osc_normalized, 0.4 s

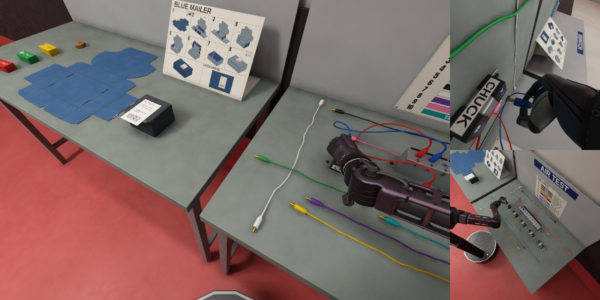R 522 -351 77, 59 -70 -39, 77 64 1, 4, tips 12 26 90, 15 47 91, 6 38 53, -8 36 47, -18 35 43. Base. Head 0 50. Camera 128 -3 534, 64 0 -77, 0 -100 0

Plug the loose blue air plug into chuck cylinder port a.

[-0.003, 0.005, -0.048, 0.191, -0.115, -0.002, 1.00, 0.000, 0.000, 0.000, 0.000, 0.000, 0.000, 0.000, 0.000, 0.000, 0.000, 0.000, 0.000, 0.000, 0.000, 0.000, 0.000, 0.000, 0.000, 0.000, 0.000]
